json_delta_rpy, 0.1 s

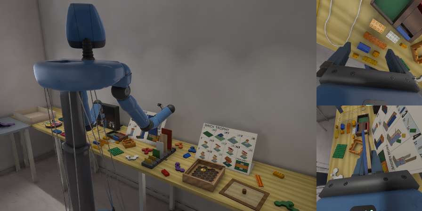R 617 -37 253, -2 81 -59, 100 0 -3, 16. L 418 448 155, 3 1 -100, 37 -93 0, 94. Base. Camera -803 -1142 881, 78 57 -26, 59 -81 -1

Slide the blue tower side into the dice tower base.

{"right": {"position": {"x": -4.5, "y": 22.1, "z": 0.5}, "rotation": {"roll": -0.2, "pitch": -0.2, "yaw": -0.2}, "grip": 0.00}}
